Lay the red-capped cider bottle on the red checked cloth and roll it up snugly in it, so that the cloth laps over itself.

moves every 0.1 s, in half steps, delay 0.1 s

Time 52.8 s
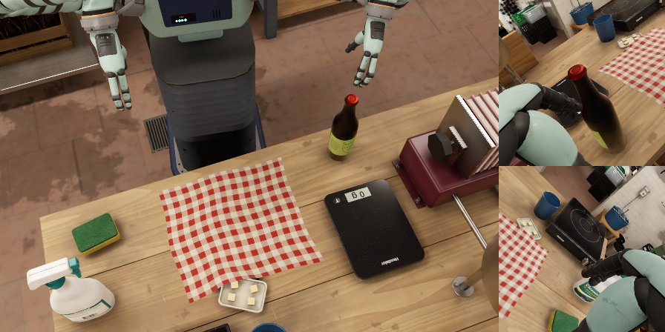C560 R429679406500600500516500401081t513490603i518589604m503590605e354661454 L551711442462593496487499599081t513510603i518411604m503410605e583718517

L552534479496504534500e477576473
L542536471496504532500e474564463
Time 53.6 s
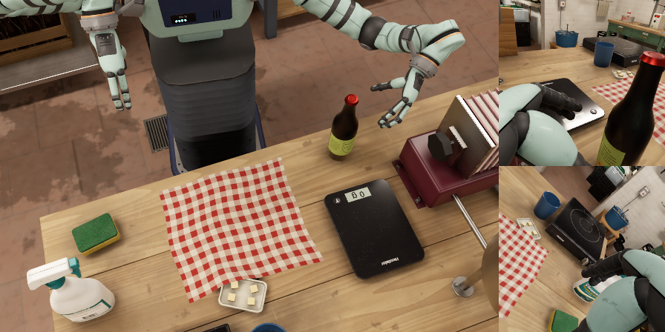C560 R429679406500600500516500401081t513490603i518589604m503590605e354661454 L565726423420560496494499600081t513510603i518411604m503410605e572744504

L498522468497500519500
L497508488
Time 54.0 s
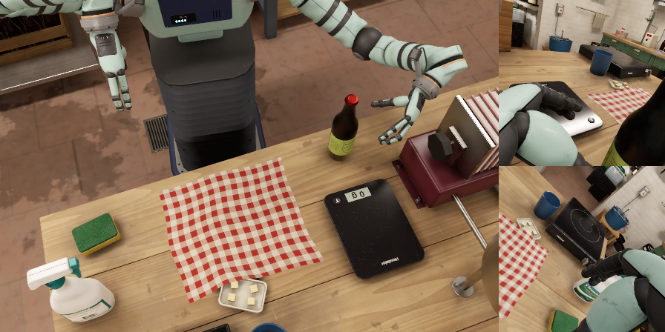C560 R429679406500600500516500401081t513490603i518589604m503590605e354661454 L565731417414550495494500600081t513510603i518411604m503410605e568747498

hold
L497496503500500500500
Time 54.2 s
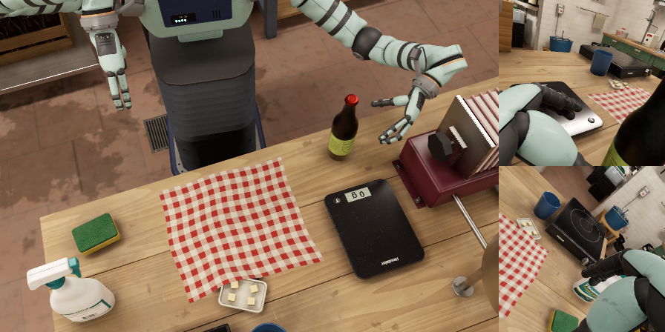C560 R429679406500600500516500401081t513490603i518589604m503590605e354661454 L565730417414550495494500600081t513510603i518411604m503410605e568747498

L492500502
L471512501
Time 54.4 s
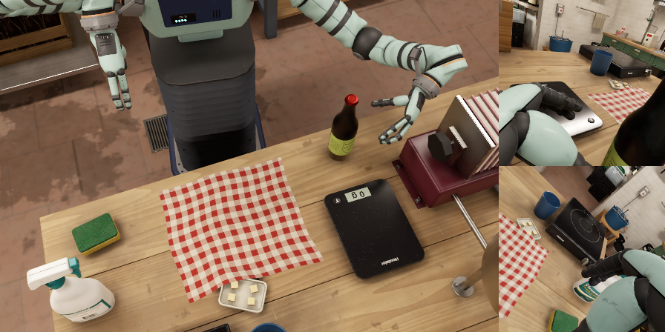C560 R429679406500600500516500401081t513490603i518589604m503590605e354661454 L565730417414550495494500600081t513510603i518411604m503410605e568747498

L449524501
L440528501
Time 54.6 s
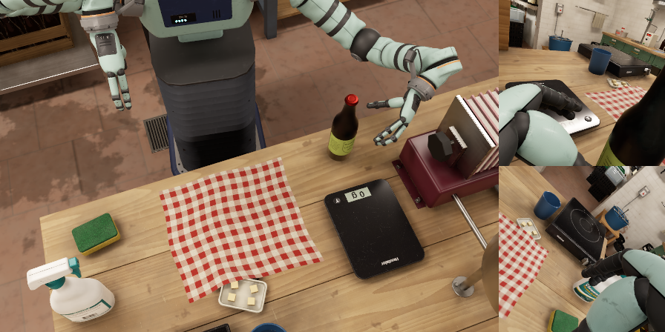C560 R429679406500600500516500401081t513490603i518589604m503590605e354661454 L561732417414550495494500600081t513510603i518411604m503410605e567749498

L442526500e467534486
L451524500
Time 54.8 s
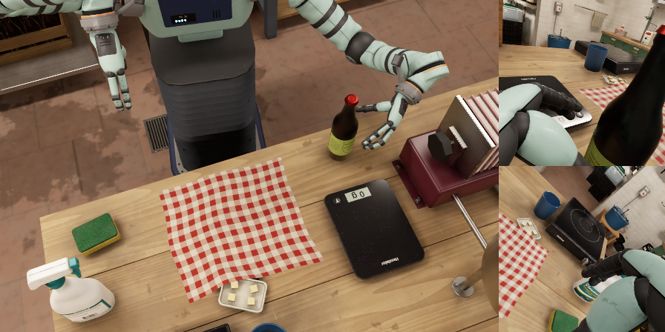C560 R429679406500600500516500401081t513490603i518589604m503590605e354661454 L554736417414550495494500600081t513510603i518411604m503410605e564753500

L457520501t500498501i500502501m500503500
L466516502t500496501m500501500
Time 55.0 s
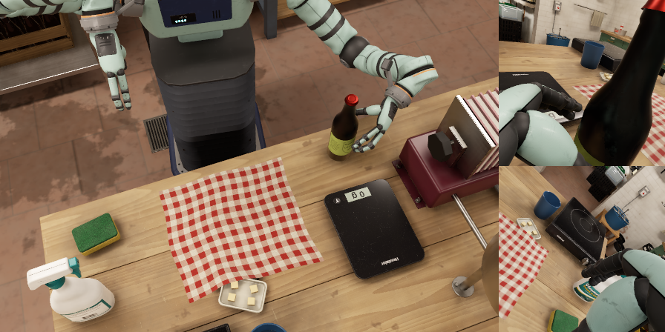C560 R429679406500600500516500401081t513490603i518589604m503590605e354661454 L549739416414550495494500600081t513510603i518411604m503411605e561757499

L474510502t500484504i500510503m500506501
L484504502t500498501i500503501m500503500
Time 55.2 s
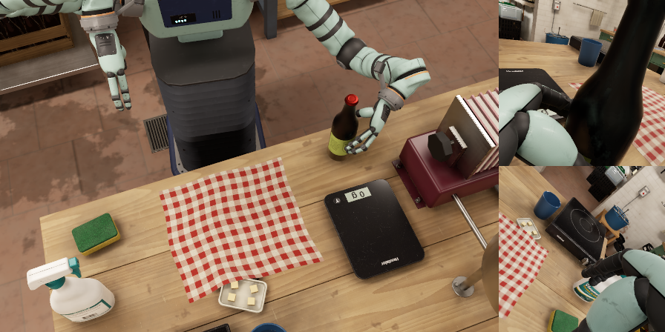C560 R429679406500600500516500401081t513490603i518589604m503590605e354661454 L546740416414550495494500600081t513507604i518413605m503412605e559760500

Lt500489502i500506502m500504501
Lt500505499i500497499m500500499
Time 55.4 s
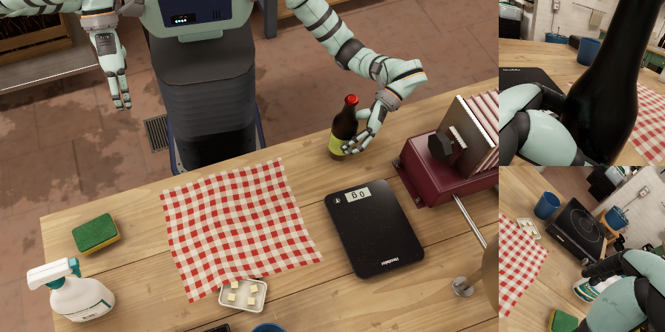C560 R429679406500600500516500401081t513490603i518589604m503590605e354661454 L545741416414550495494500600073t513502606i518417606m504415606e558760500

L499498502t500498500i499500500m500501500
Lt500485501i500508501m500506500
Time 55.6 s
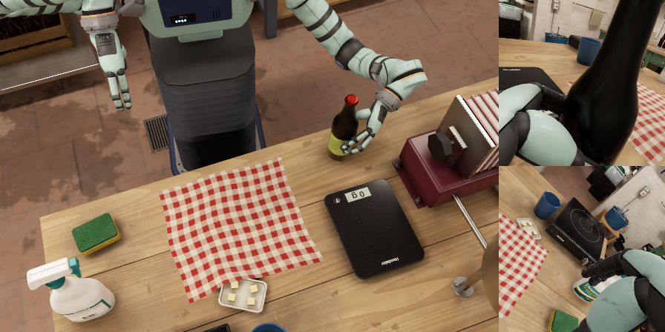C560 R429679406500600500516500401081t513490603i518589604m503590605e354661454 L545741416414550495494500600073t513502606i518417606m504416605e558760500

Lt501467499i499521502m500512500
Lt502461496i500524501m500513499
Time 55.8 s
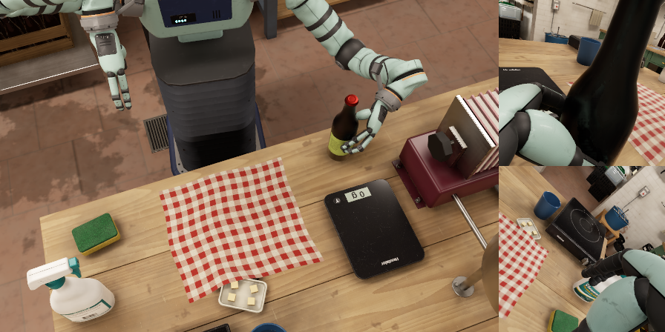C560 R429679406500600500516500401081t513490603i518589604m503590605e354661454 L545741416414550495494500600064t513496607i517421607m504419606e558760500

Li500522501
Lt502467492i500524498m500510499
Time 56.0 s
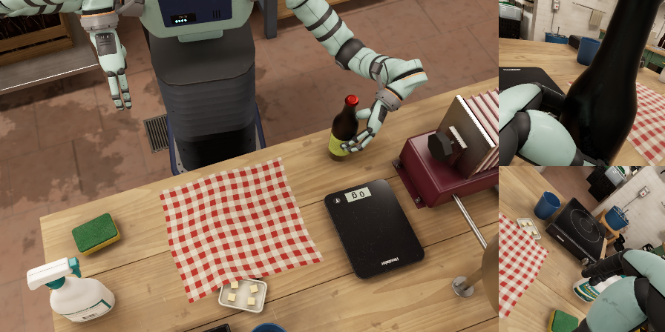C560 R429679406500600500516500401081t513490603i518589604m503590605e354661454 L545741416414550495494500600057t513492607i517423607m504423605e558760500

hold
hold
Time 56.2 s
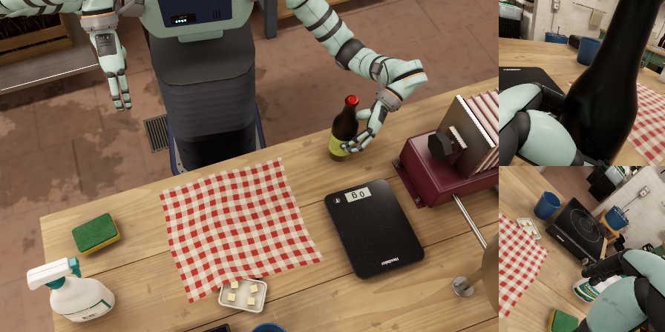C560 R429679406500600500516500401081t513490603i518589604m503590605e354661454 L545741416414550495494500600056t513492606i518424607m504424605e558760500

hold
hold
hold
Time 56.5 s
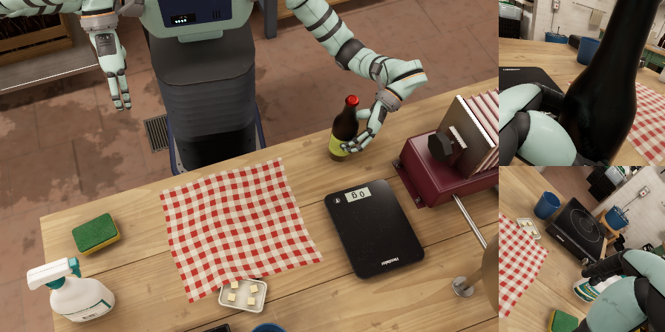C560 R429679406500600500516500401081t513490603i518589604m503590605e354661454 L545741416414550495494500600055t512492606i518425607m504424605e558760500

L497496505
L495496505
L495496505
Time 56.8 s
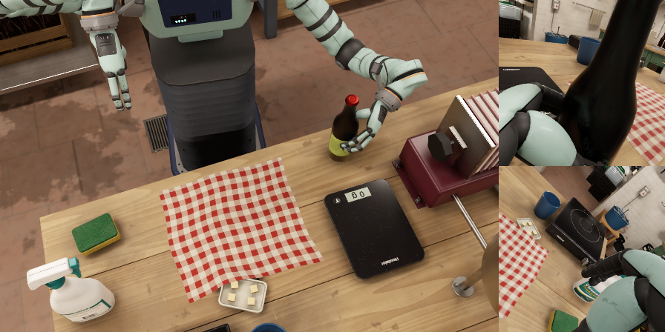C560 R429679406500600500516500401081t513490603i518589604m503590605e354661454 L545741416414550495494500600055t512492606i518425607m504424605e558760500

hold
Lt504467493
hold
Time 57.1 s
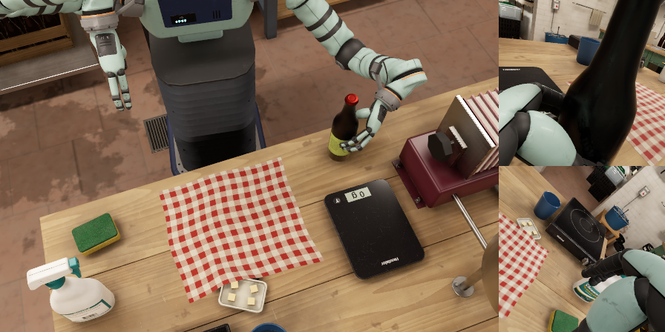C560 R429679406500600500516500401081t513490603i518589604m503590605e354661454 L545741416414550495494500600055t512492606i518425607m504424605e558760500

R493510498t500505501i500495501m500495500 L499490502
R486534485t500510501i500490501m500489500 L499478502498502500500
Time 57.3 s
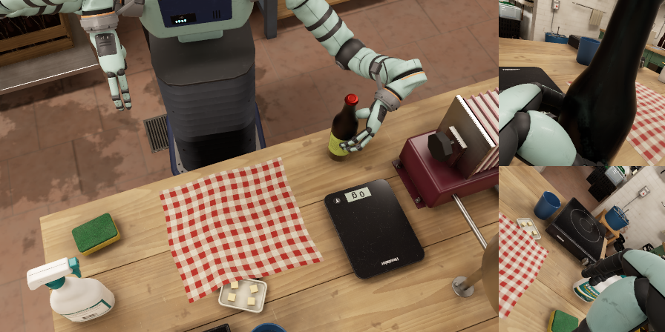C560 R429679406500600500516500401081t513490603i518589604m503589605e354661454 L545741416414550495494500600055t512492606i518425607m503424605e558760500

R480552476t500511501i500488501m500488500 L497460503495504497500
R477556475t500512500i500488500m500488500 L495446503492508492500t506467493i499521499e512468466
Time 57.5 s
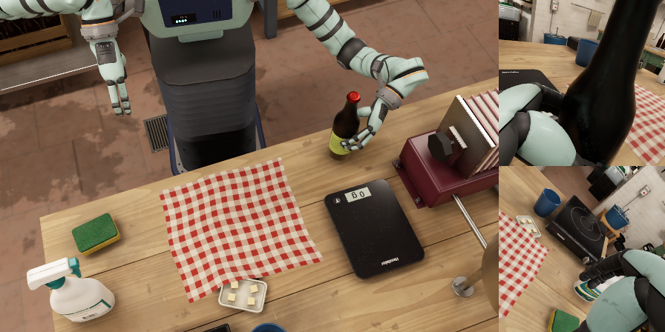C560 R427684403499600500516500401073t513497605i518581606m503582605e353663453 L545738416414550496495500600055t511492606i518425607m503424605e559759500

R475556475t500511500i500489500m500488500 L495436503486514485500e513462460
R477556475t500511500i500489500m500488500 L492434502483518482500
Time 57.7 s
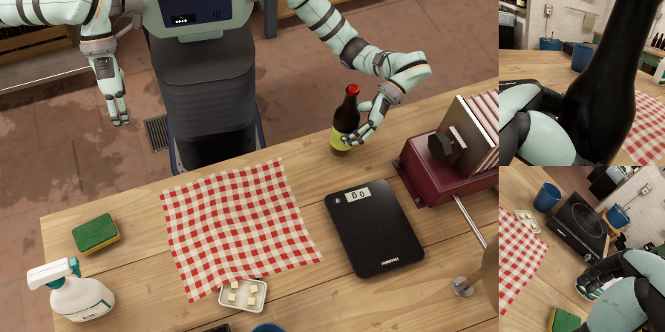C560 R425690400499600500516500401059t513503605i518574606m503575605e351666452 L545732417416554497500504600055t511492606i517425606m503424605e561757498

R479556474t500512500i500489500m500488500 L481446499481520480500
R479556474t500509499i500495499m500498499 L462468497479520481500
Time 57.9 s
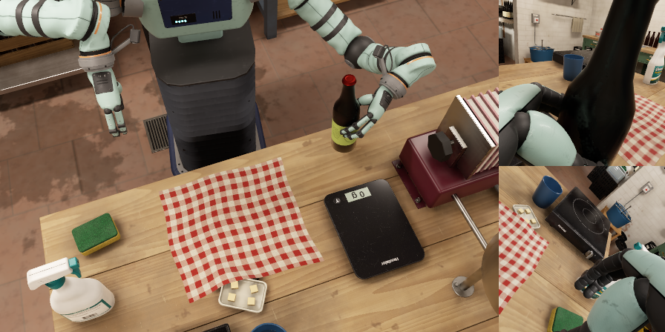C560 R423696397499600500516500401045t513510605i518567606m503568605e349670452 L544726416420560500508511599055t512492606i517425606m503424605e563752495

R477556475t500499500i500499500m500499500 L447488493479520481500
R477556473t500502500i500498500m500498500 L438498491478522479500e465506457
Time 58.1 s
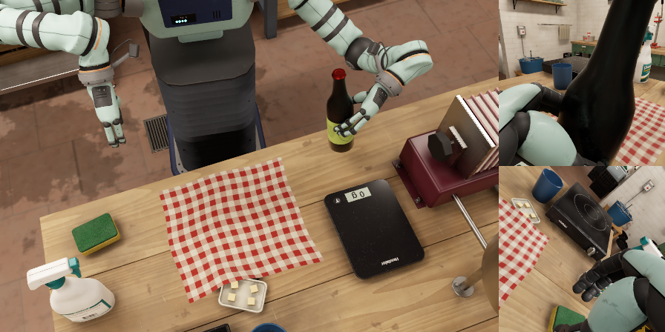C560 R421703393499600500516500401036t513516604i518563605m503565605e348673451 L539724416425566501516518597055t513492606i517425606m503424605e563750491

R477556473t501509499i500493499m500495500 L434502492480522478500e461508458
R479556474t500501500i500498500m500499500 L432502492481520480500
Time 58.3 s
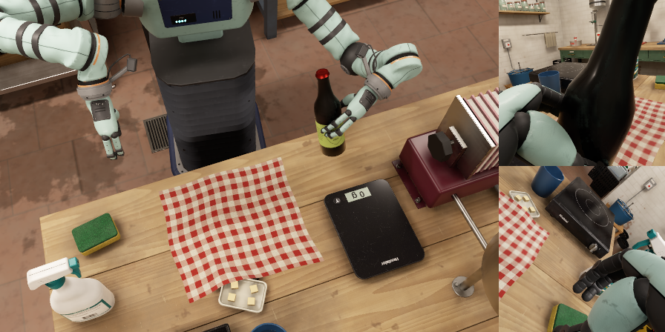C560 R419709390499600500516500401036t513514605i518563605m503564605e346676450 L533725414431572501527524593055t513492606i517425606m503424605e560751488

R480556476t500506499i500496499m500498499 L432502492479520481500
R480556476t499498500i500502500m500499500 L434504492478522479500
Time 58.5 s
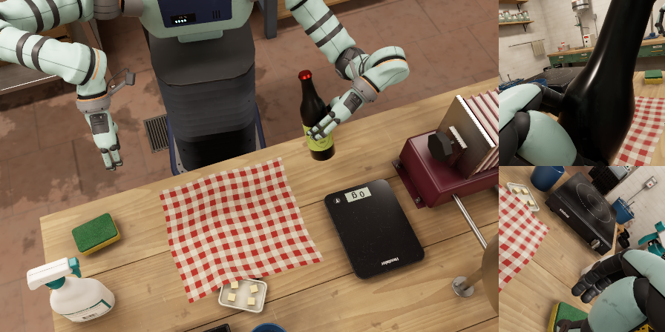C560 R417715387499600500516500401030t513518604i518560605m503562605e345679450 L525726413437577501536528589055t513492606i517425606m503424605e556752484

R477554475i500502500m500499500 L434502492480522478500e460504463
R477554475 L432502492481520480500
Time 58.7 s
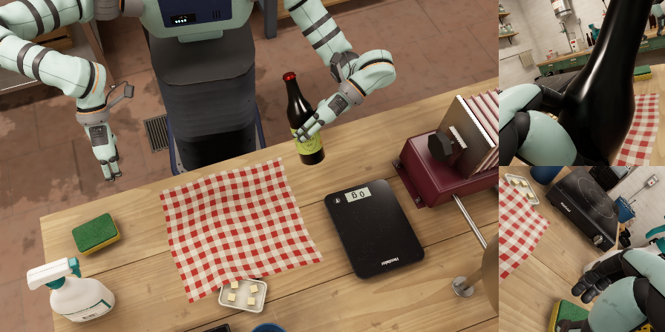C560 R415722384499600500516500401029t513519604i518560605m504561605e345682449 L519727411443582500546532583055t513492606i517425606m503424605e553752481

R480550476 L432502492481520480500
R482544480 L433502494479522481500
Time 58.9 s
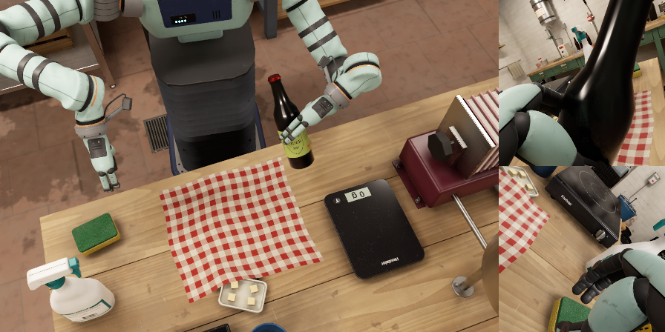C560 R413728380499600500516501401031t512518604i518561605m504561605e344685448 L511728410450587498555534577055t514492606i517425606m503424605e548753477

R486536485 L435504494478522479500e453504471
R489530488 L433504494480520478500e451504469
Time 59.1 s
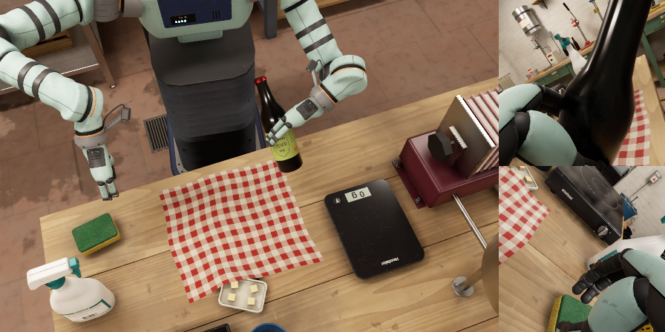C560 R412733378499600501516501401031t512518604i518562605m504561605e344687448 L504729409457590495564535569055t514492606i517425606m503424605e545753474

R490520492 L433504494481520480500t502467493e454500474
R494508500 L433502494479520481500e455498476
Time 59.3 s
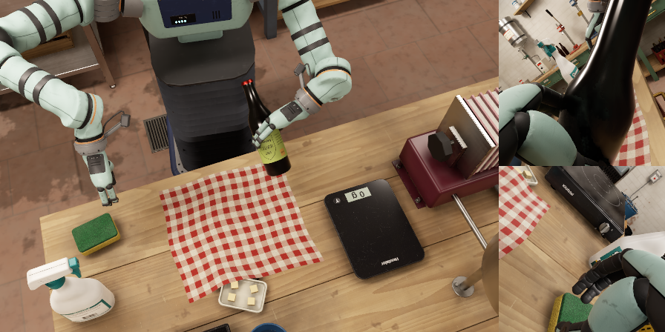C560 R411736376499600500516501401031t512518604i518562605m504561605e344689447 L497731407464593491572534561055t514492606i517425606m503424605e539753471

L433502494478522479500e455498478
L433504494480522478500e455498478
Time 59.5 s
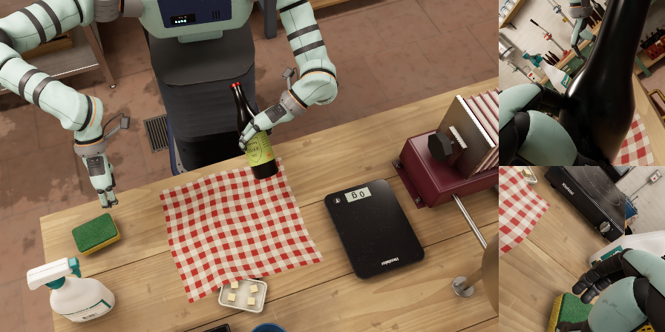C560 R411736376500600500516500401031t512518604i518562605m504561605e344689447 L490731406470594486579533552055t514492606i517425607m503424605e534753468

R497500503 L435504494481520480500t500467493
L435504494479520481500
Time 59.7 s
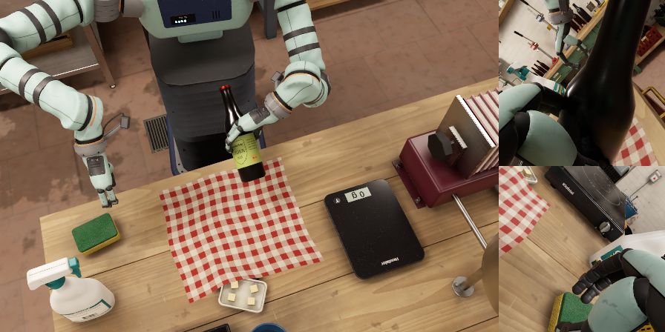C560 R411736376499600500516500401031t512518604i518562605m504561605e344689447 L483733405477595481586529543055t514492606i517425607m503424605e529753465

L433504494479522481500
L433504496480522478500
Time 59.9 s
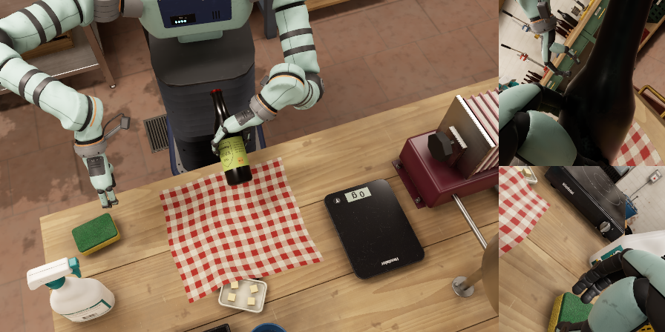C560 R411736376499600500516500401031t512518604i518562605m504561605e344689447 L476734403482595475591526533055t514492606i517425607m503424605e524752464

L433504496478520479500e476486487
L435506496479520481500e491482488
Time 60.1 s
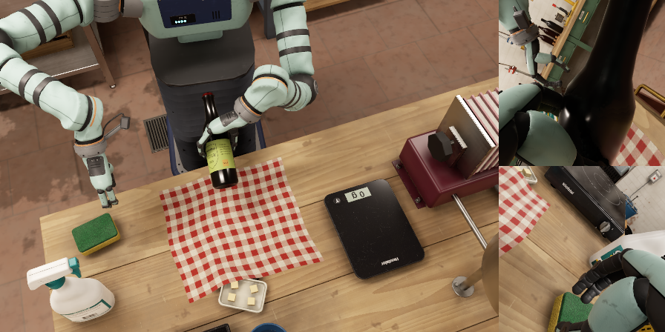C560 R411736376499600500516500401031t512518604i518562605m504561605e344689447 L469735402488594469595520524055t514492606i517425607m503424605e520751462

L442512498479522481500e501482487
L454524499481522480500e507492494
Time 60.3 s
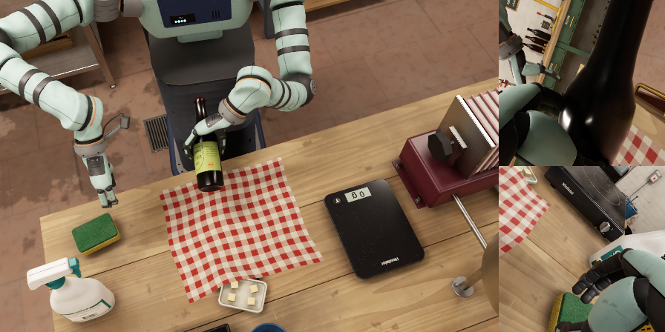C560 R411736376500600500516500401031t512518604i518562605m504561605e344689447 L462736401492592462598514514055t514492606i517425607m503424605e518749460

L471532501481520482500e509504504
L488538503483516484500
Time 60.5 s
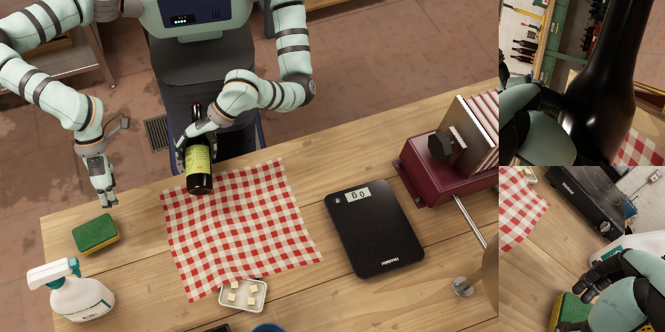C560 R411736376499600500516500401031t512518604i518562605m504561605e344689447 L458740400496590456600507505055t514492606i517425607m503424605e518748459

L497530505489510488500
L498512507495506495500
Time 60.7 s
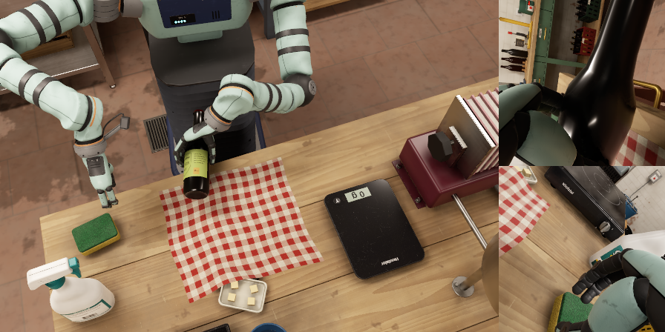C560 R411736376500600500516500401031t512518604i518562605m504561605e344689447 L457744400499587451600501500055t514492606i517425607m504424605e518749460

hold
hold
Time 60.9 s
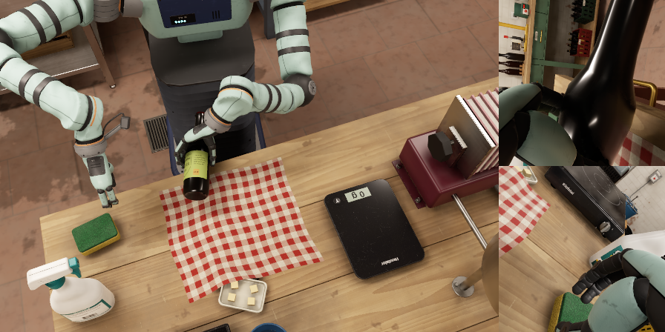C560 R411736376499600500516500401031t512518604i518562605m504561605e344689447 L457745400499587450600500498055t514492606i517425607m504424605e518750461

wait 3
R493498506
hold
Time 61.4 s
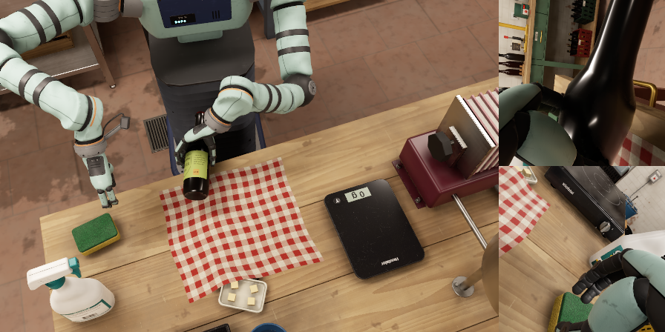C560 R411736376499600500516500401031t512518604i518562605m504561605e344689447 L457745400499587450600500498055t514492606i517425607m504424605e518750461

Lt500467493
R497500505
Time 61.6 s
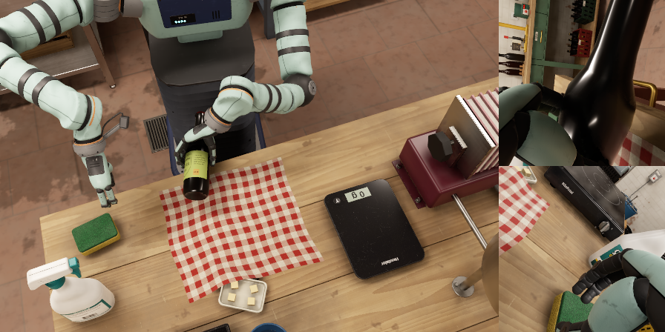C560 R410736376500600500516500401031t512518604i518562605m504561605e344689447 L457745400499587450600500498055t514492606i517425607m504424605e518750461

hold
hold
Le534482496
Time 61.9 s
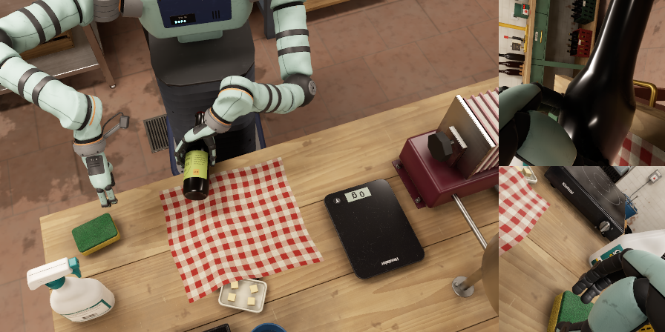C560 R410736376499600500516500401031t512518604i518562605m504561605e344689447 L457745400499587450600500498055t513492606i517425607m504424605e518750461

Le569454487
Le580436484
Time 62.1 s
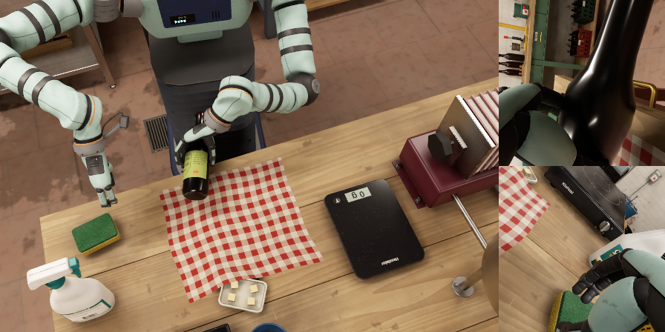C560 R410736376500600500516500401031t512518604i518562605m504561605e344689447 L457745400499587450600500498055t513492606i517425607m504424605e521749460

Le575426485
Le565420490
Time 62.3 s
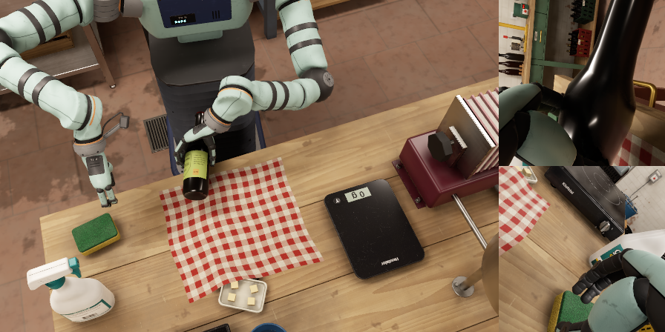C560 R410736376499600500516500401031t512518604i518562605m504561605e344689447 L457746400499587450600500498055t513492606i517425607m504424605e529741458

Le556416492
Le546416495
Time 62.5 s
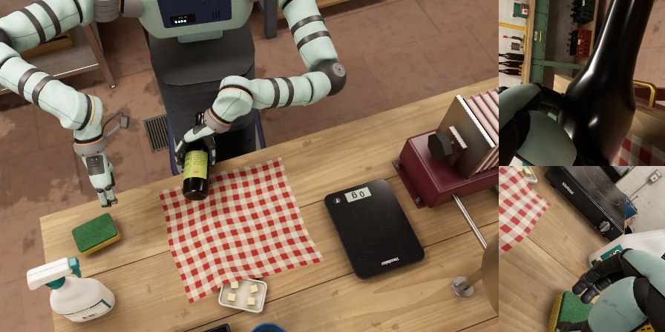C560 R410736376499600500516500401031t512518604i518562605m504561605e344689447 L457746400499587450600500498055t513492606i517425607m504424605e535732456

Le529446499
L499494502
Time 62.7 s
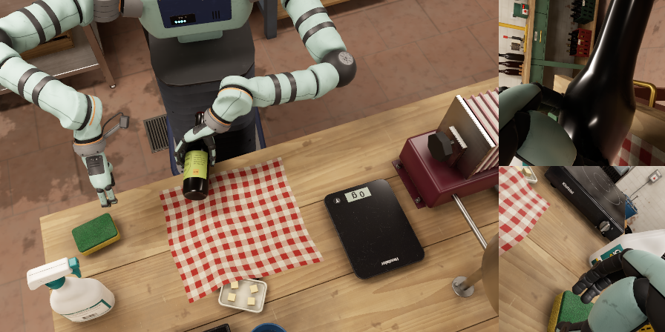C560 R410736377499600500516500401031t512518604i518562605m504561605e343689447 L457745400499587450600500498055t513492606i517425607m504424605e540722455

hold
hold
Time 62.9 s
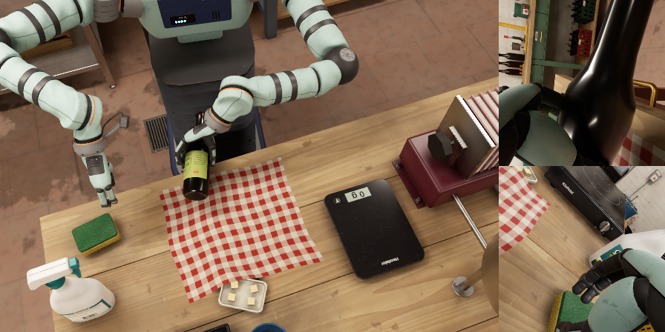C560 R410736376499600500516500401031t512518604i518562605m504561605e343689447 L457745400499587450600500498055t513492606i517425607m504424605e541719455

hold
Lt499467493m501509499 B504497505
B512490515
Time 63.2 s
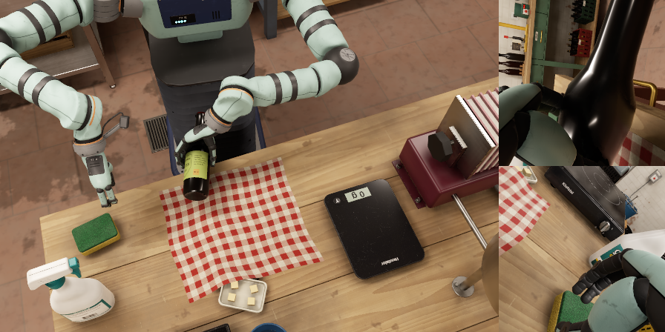C560 R410736376499600500516500401031t512518604i518562605m504561605e344689447 L458745400499587450600500498055t513492606i517425607m504424605e541719455

B523481528
B532474540
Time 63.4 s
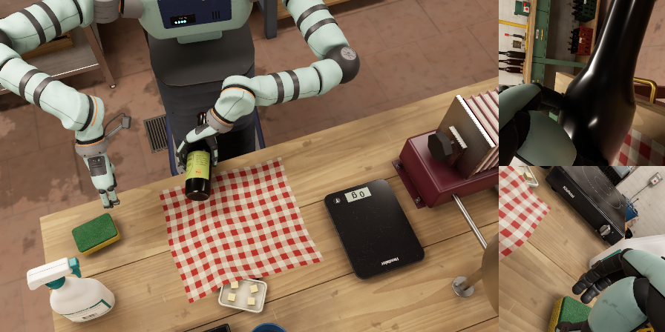C560 R413735374499600500518500402031t512518604i518562605m504561605e344689443 L459745399500586450600500500055t512492606i518425607m504424605e541719455

B540468549
B544464554
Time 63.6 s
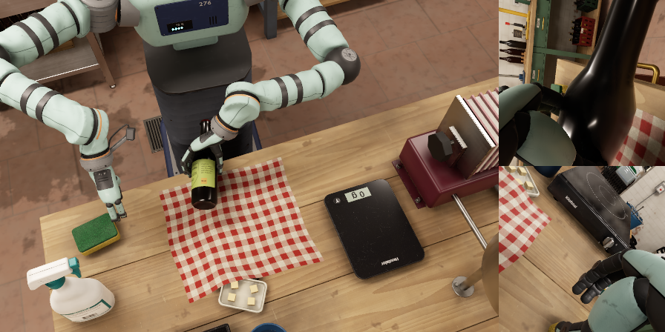C560 R418736364500600500524500403031t512518604i518562605m504561605e346690428 L463745392503586450600500506055t512492606i518425607m504424605e541719452

B546464557
Lt502467493 B544466556
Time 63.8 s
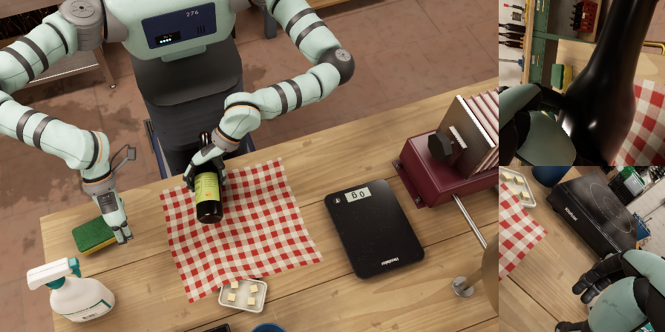C560 R423736351501600500532500405031t512518604i518562605m504561605e350690408 L465745382508586450599499514055t512492606i518425607m504424605e542720450

B540469550
B534474541
